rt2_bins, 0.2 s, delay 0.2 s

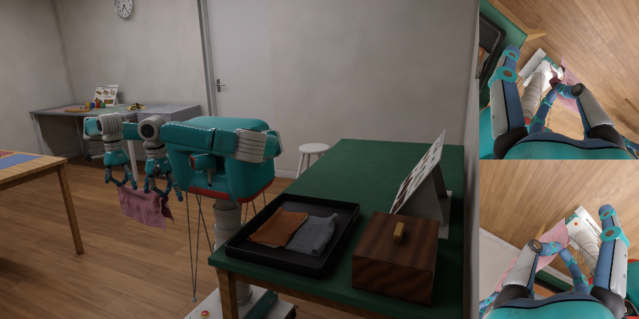R 470 -86 212, 1 0 -100, -100 1 -1, 0, tips 0 -4 119, 76 0 122, 0 9 118, -75 0 121. L 476 128 212, 0 0 -100, 100 0 0, 0, tips 0 0 121, 75 0 122, 0 -11 120, -76 0 121. Base. Camera 1196 953 635, -78 -56 -29, -56 82 -8

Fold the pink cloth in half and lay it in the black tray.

0 127 127 128 128 128 128 255 128 128 128 128 128 128 128 128 128 128 128 128 127 128 128 128 128 128 255 128 128 128 128 128 128 128 128 128 128 128 128 129 130 114
